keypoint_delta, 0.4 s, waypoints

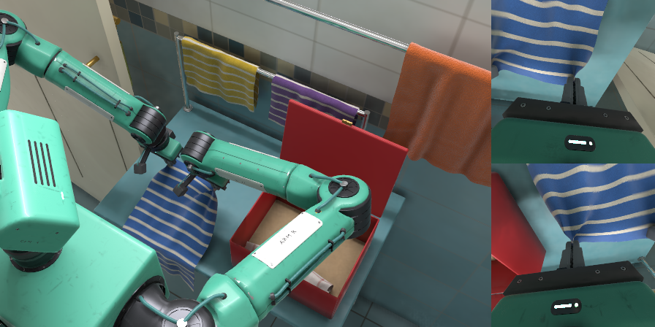R -94 1211 781, 12 97 20, -85 -1 53, 2. L -224 1213 861, 12 97 19, -85 0 52, 2. Base. Camera 1328, -1 82 57, 100 1 0

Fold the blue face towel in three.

R528532543503498509511498505 L526532544506499507498499511 B500500500
